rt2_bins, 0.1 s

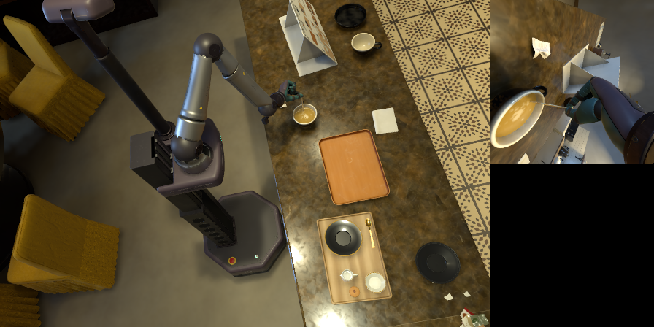R 509 285 135, 83 8 -56, -20 97 -15, 0, tips 15 38 125, 17 51 125, 6 45 65, -10 41 58, -22 41 52. Base. Camera 440 -692 1532, -14 44 -89, 97 -13 -21

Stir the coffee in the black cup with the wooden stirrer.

0 130 114 128 128 128 128 254 128 128 128 128 128 128 128 128 128 128 128 128 128 128 128 128 128 128
